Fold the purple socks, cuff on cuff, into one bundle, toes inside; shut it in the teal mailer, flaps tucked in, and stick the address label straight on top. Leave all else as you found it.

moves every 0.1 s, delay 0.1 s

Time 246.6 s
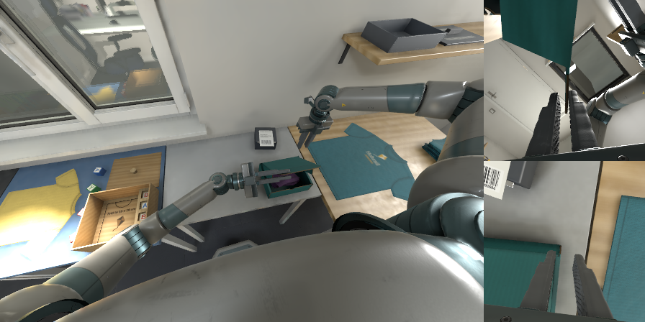C556 R571655374499600502599500517025e633556323 L544633323599487508486445582013e410643265 E485556

R444513488501500500526e466511528 Le501500502
R452512487e471509523
R462509489501500501514
R477505493
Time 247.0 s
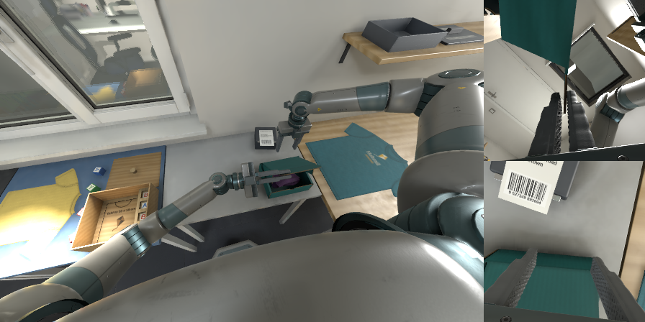C556 R552660372500600502599500517076e621559334 L544632323599487508486445583009e410642265 E485556

L500499499501500500503
R498500498 L500499499501500500503
L500499499500500500497
hold
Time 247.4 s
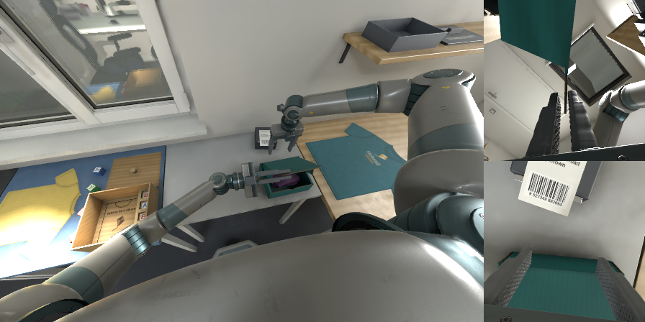C556 R547661371499600503599500517090e618560336 L545632323599487508486445582012e410642265 E485556

hold
hold
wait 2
R498510497500498500500
R497522495500497500500
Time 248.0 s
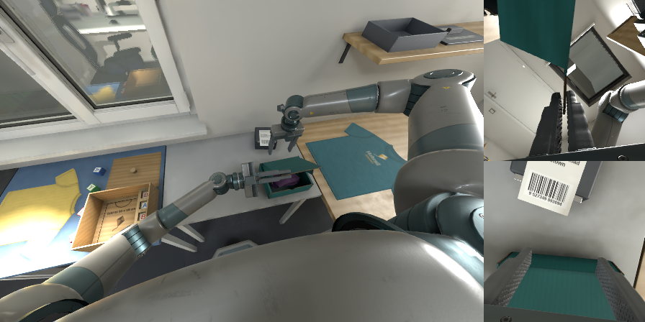C556 R547662371499600503599500517090e618560336 L545632323599488508486445582008e410642265 E485556

R496531493500497500500
R496532492500497500500 L499500498501500500500
R498527490 L499501496506500501500
R500519490 L500504494512499502500
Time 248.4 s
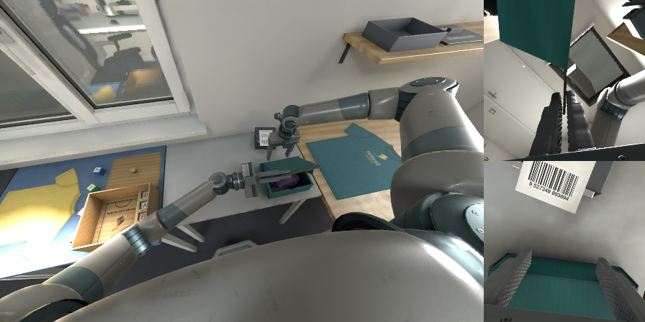C556 R546672369499600502598500520090e616565337 L544632323599488508486445582008e410642265 E485556

R500510492 L501506491519498503500
L502509488525497505500e503505491
L503512487531497506500e503505491
L503514487535498507500
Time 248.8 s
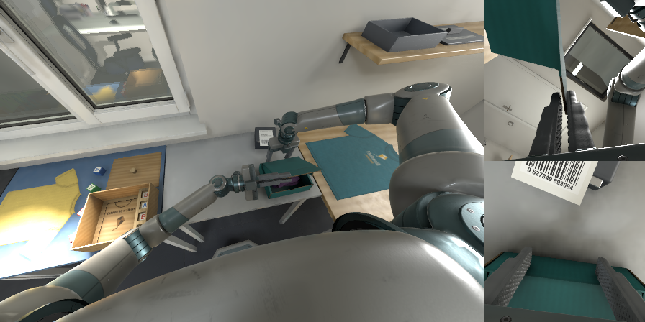C556 R546677367499600503598500521090e615568337 L545635320599490508487426566008e411644262 E485556

L502516488537499508500
L502517490538500508500
L501518493538500509500
L500519495538500508497
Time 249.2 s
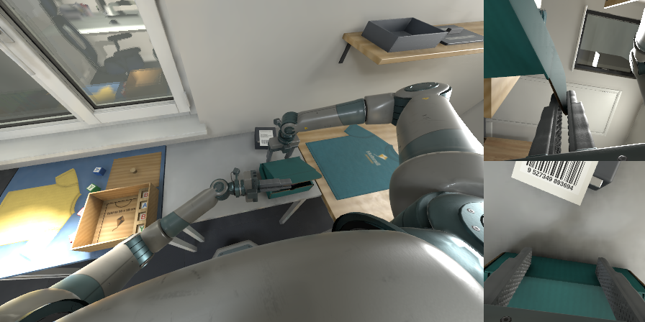C556 R546676367499600503598501521090e616568337 L546641316600495506494404526009e413646259 E485556

L499519497538500509500
L499519499538500508504e502501498
L499518502538500509500
L498518504538500509500
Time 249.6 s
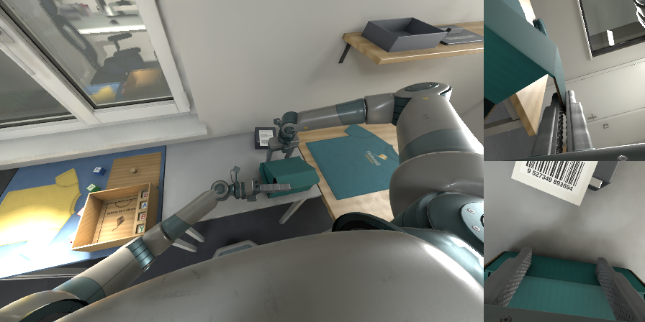C556 R546676367499600503598500521090e616568337 L546648316600502505503402479008e414647256 E485556

L497518507538499509497
L497517508537499508500
L497514508533500507500
L498511507528500506505
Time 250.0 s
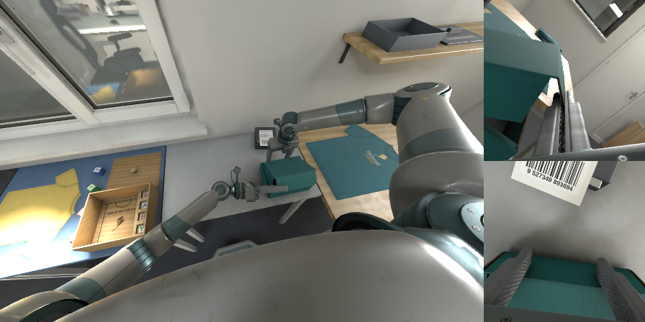C556 R546677367499600503598500521090e615568337 L546654318599509508512422438003e415648256 E485556

L498508505521500505500
L498505503514499503500
L499502501504499501500
L499499500494499499506
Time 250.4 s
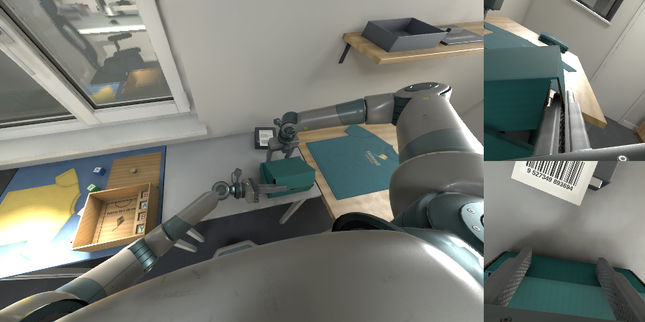C556 R546677367499600503598501521090e615568337 L545657320599512510515440422003e416648255 E485556

L499498499486498498500
L499497499481498497500
L499497498480498497500
L499497499479498497504e497497506
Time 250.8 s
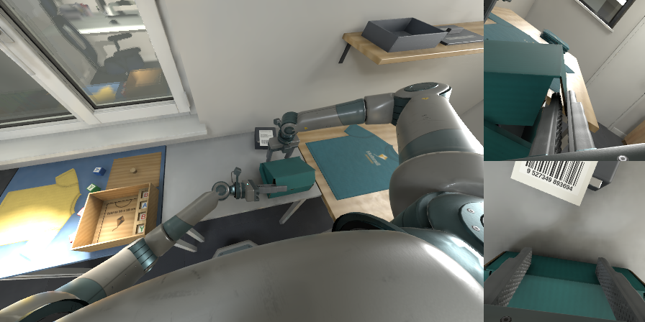C556 R546677367499600503598500520090e615568337 L545657320599511510515427433008e416648255 E485556

L499498499478497497500
L499498499476497497503
L499499499471496497500
L499500499466496497506
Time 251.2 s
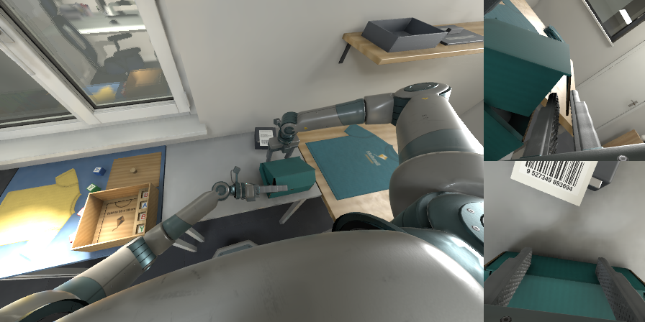C556 R546677367499600503598500520090e615568337 L545656319599511510514411456016e415647256 E485556

L499500499463495497500
L499500498462495496505
L499499497462495496500
L499499497461495496505e493496507
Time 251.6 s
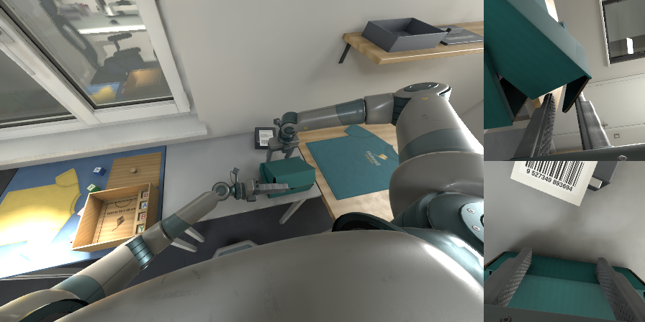C556 R546677367499600503598500520090e615568337 L545656319599511510511401500028e413647258 E485556

L499498497461495496500
L499497497462495496503
L499497497465495497500
L499499498471494498500
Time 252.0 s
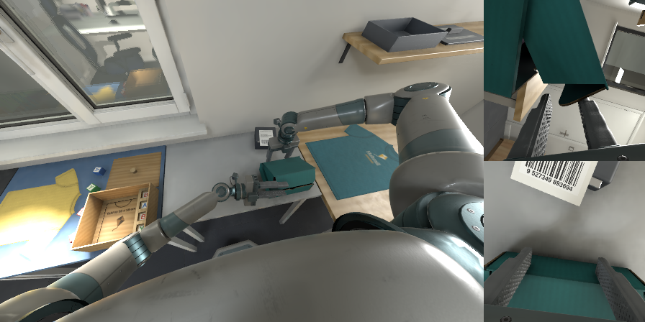C556 R546677367499600503598500520090e615568337 L546656318599511511506411545036e411645260 E485556

L499504501482491502500
L499508503494489505500
L499508505501488506504
L500508505504488506500
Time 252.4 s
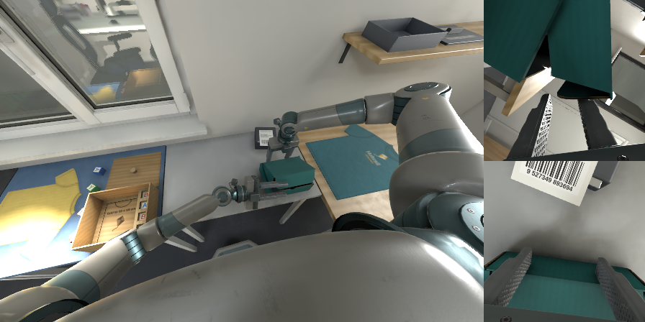C556 R546676367499600503598500520090e615568337 L546657318597517518502421562040e408643262 E485556

L500507504504490505500
L499506503502493503500
hold
L498502502
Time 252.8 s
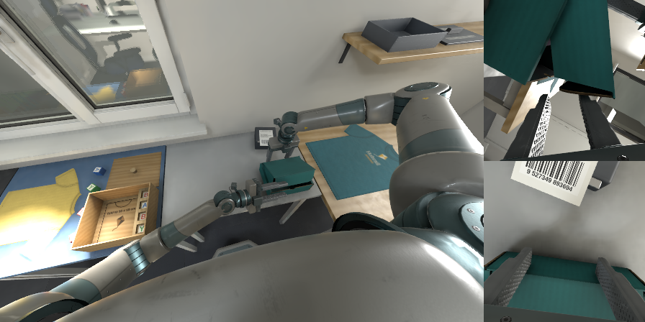C556 R546676367499600503598500520090e615568337 L546659320594520529499419559040e411647254 E485556

hold
hold
hold
L500507500501499503500
L501513501501498505500
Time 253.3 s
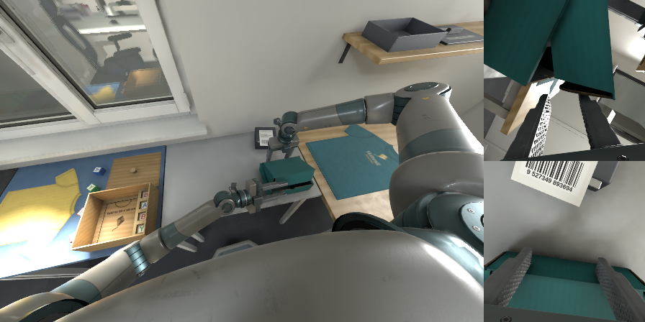C556 R546676367499600503598500520090e615568337 L546659320594520529499419559040e412648254 E485556

L502519498501498506500
L502521497501498506500
L501522494500499506500
L501520493499500506500
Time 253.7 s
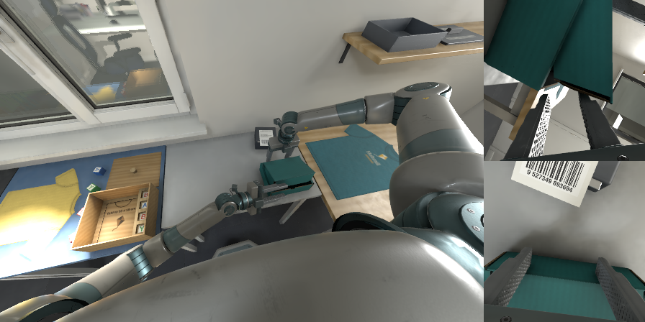C556 R546676367499600503598500521091e616568337 L547664319592524531502418557040e415650250 E485556

L501514488499501505500
L502507484499503504500
L502502486
hold
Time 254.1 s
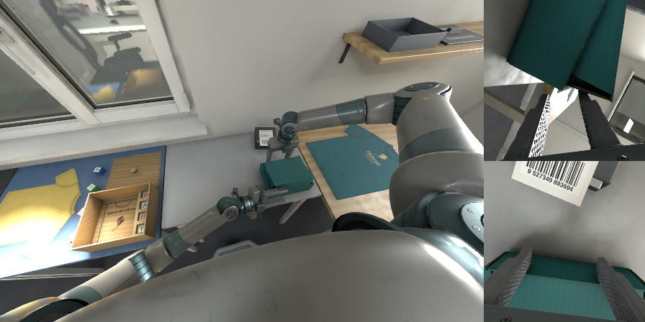C556 R546676367499600503598501521090e615568337 L547670316591530530508419557040e416651247 E485556

hold
hold
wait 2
R500484500e501490501 L484494494
R502468500500500500494 L468488490500500500496
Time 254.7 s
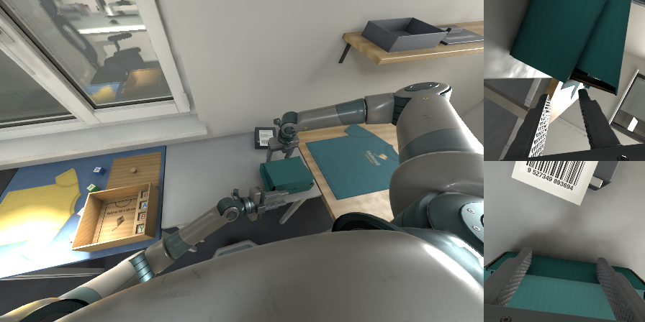C556 R546676367499600503598501521090e615568337 L548670314591531528510419558040e416651247 E485556

R504455494 L451481487501501500500
R506454484500499499475 L446477490503501500496
R509459471 L452475508509504499500
R512467462500500499470 L463475527514506499500
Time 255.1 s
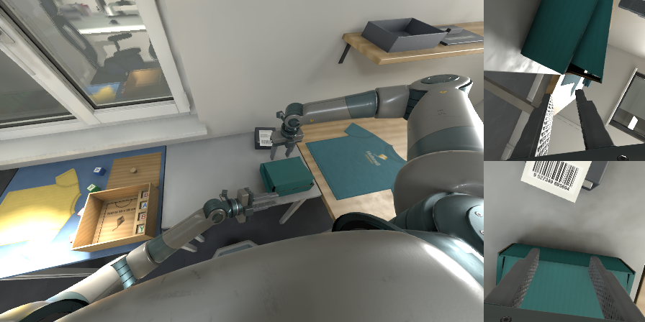C556 R547664365499600503598500521065e620562335 L533665311591531528510418557032e403648243 E485556

R513479459e522490482 L475479541517507499500e458457565
R512489460e519494484 L482484545517506499500e472461559
R510497462499500500479e515498487 L484490546516506499500e491479538
R508503464 L485496548515505499500e512501513
